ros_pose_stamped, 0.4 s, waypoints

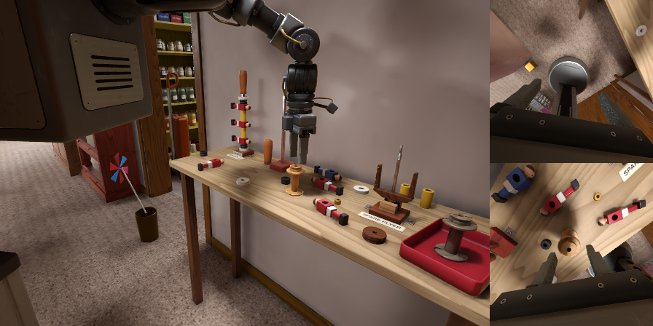R 473 -412 856, 0 0 -100, -94 -34 1, 56. L 315 39 1068, 0 0 -100, 0 -100 0, 110. Camera -251 -378 1081, 93 15 -33, 16 -99 -1
right_pose: {position: {x: 0.4732, y: -0.4121, z: 0.8558}, orientation: {x: 0.820, y: -0.573, z: -0.001, w: 0.003}}
right_gripper: {position: 0.0560}
left_pose: {position: {x: 0.3145, y: 0.0388, z: 1.0676}, orientation: {x: 1.000, y: 0.000, z: 0.000, w: 0.000}}
left_gripper: {position: 0.1100}

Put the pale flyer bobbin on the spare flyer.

right_pose: {position: {x: 0.4775, y: -0.4068, z: 0.8507}, orientation: {x: 0.821, y: -0.571, z: -0.001, w: 0.000}}
left_pose: {position: {x: 0.3144, y: 0.0381, z: 1.0676}, orientation: {x: 1.000, y: 0.004, z: 0.000, w: 0.000}}
